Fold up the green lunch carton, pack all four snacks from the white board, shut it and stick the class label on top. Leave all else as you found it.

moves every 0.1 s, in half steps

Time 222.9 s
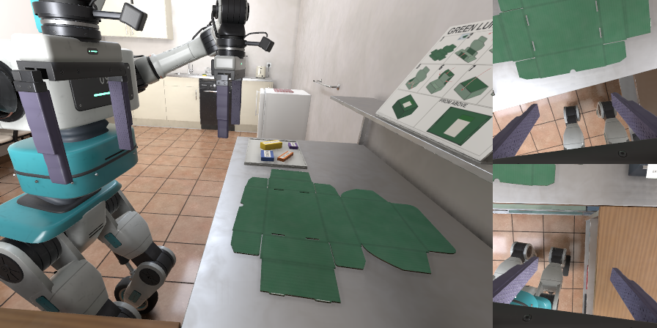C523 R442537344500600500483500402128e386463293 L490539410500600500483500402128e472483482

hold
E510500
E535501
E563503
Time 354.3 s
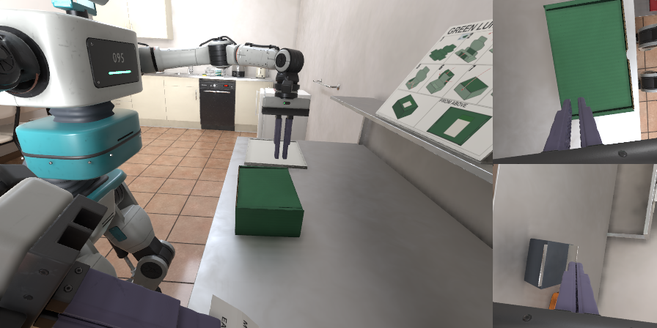C523 R495552289580558514559419497000e383465285 L528563424500600491400500501012e477492486

R523506591500496500500
R529504594500496498500
R541504593500496496500
R553502589500496494500
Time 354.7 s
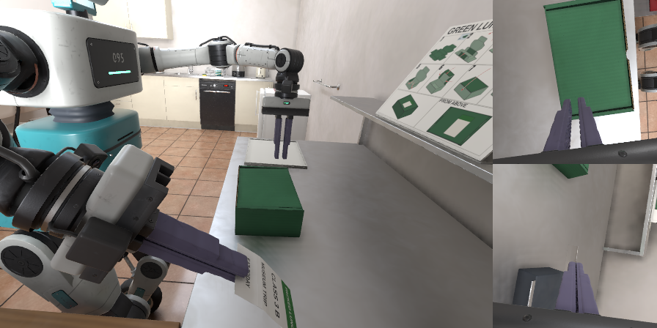C523 R501553310581557516557418499000e382485277 L527563424500600491400500501012e477492486

R559502584500498492500
R563500580501500490500
R561498582501500490500
R557498584501500488500
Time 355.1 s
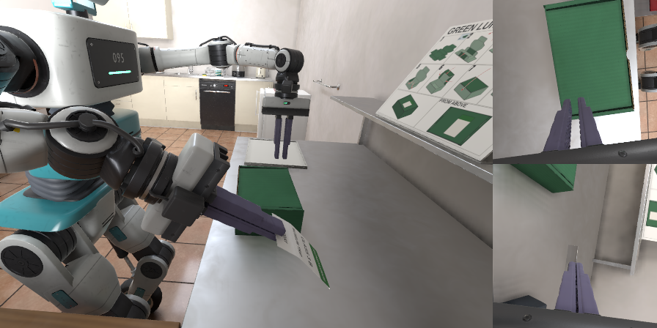C523 R515554328584551517552415500000e398505274 L528563424500600491400500501012e477492486

R545500589501500488500
R535500594501502490500
R526500598499502490500e584574535
R516500597499500490500e576568543
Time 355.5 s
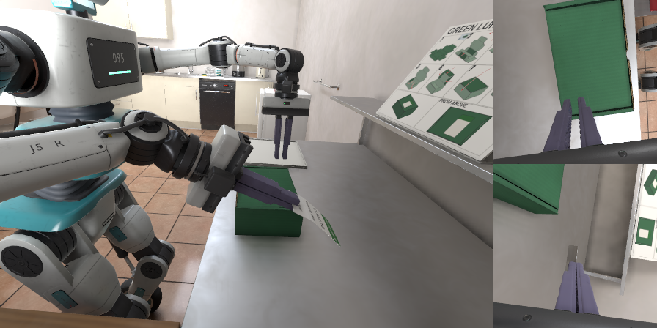C523 R523554349588544516545411499000e417523279 L528563424500600491400500501012e477492486

R496502596501500490500e559568546
R478508593501500490500
R463512590501500490500
R451514587501500490500
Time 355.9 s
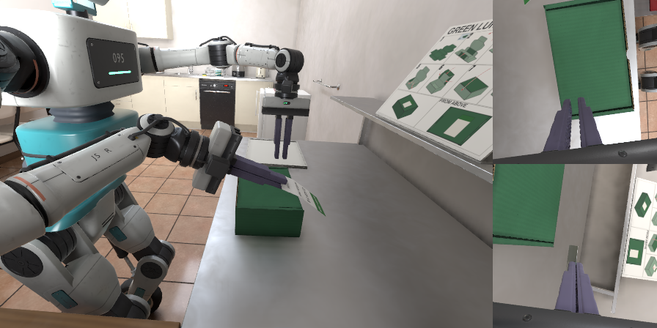C523 R521555367591538516539408499000e428538290 L528563424500600491400500501012e477492486

R451512589501500490500
R459512592499498490500
R471514590499498490500
R479514583500500492500e523552578
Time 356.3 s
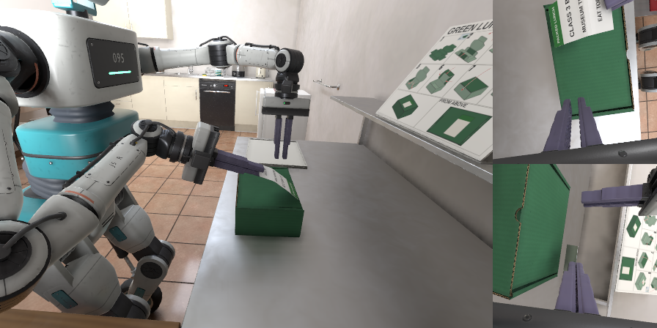C523 R511558390594531517531405500000e433554306 L528563424500600491400500501012e477492486

R484510565500500494500e520534561
R491506544500500496500
R497504520
hold
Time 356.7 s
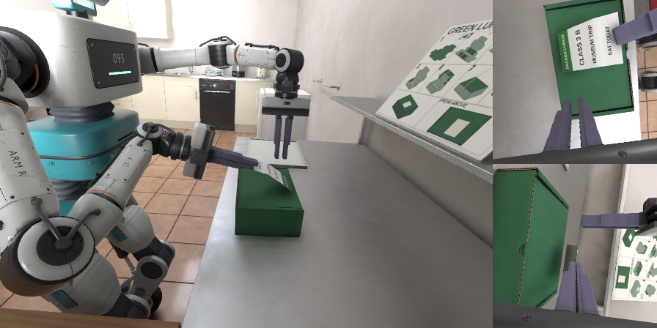C523 R508559400595527516528404499000e436559316 L528563424500600491400500501012e477492486

R498500500500498500500
hold
R500502500
R500510502500500498500
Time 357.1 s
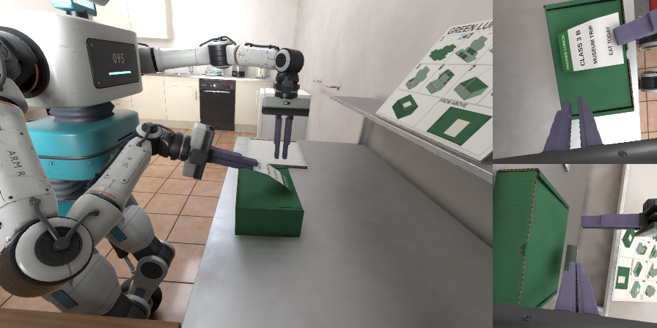C523 R508559400595527517528404500000e436559316 L528563424500600491400500501012e477492486

R498518504
R496530502500500496500
R494540500498500496500 L500500498
R492540500498500496500 L499504488
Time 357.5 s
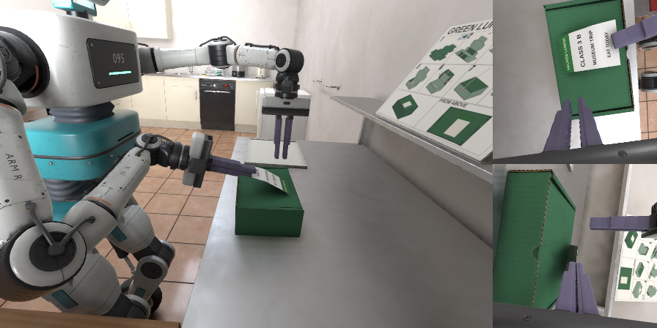C523 R507566400595525517525403500000e432561315 L528563424500600491400500501012e477492486

R490534499500500494500 L497510476
R492526500 L496516460
R494518500 L495520448
R498510502 L491522441
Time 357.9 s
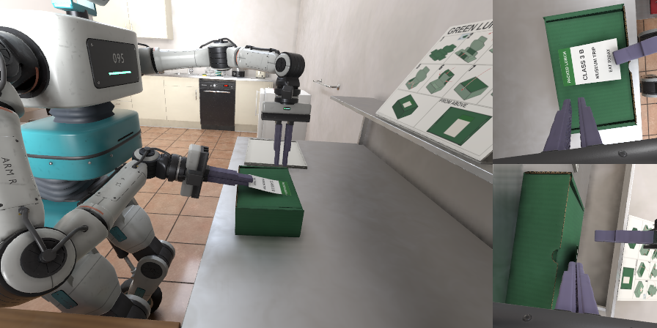C523 R506572400596522517523403500000e429563315 L527566416500600491400500501012e478494479

L493524442
L495526444
L497530450
L500530462
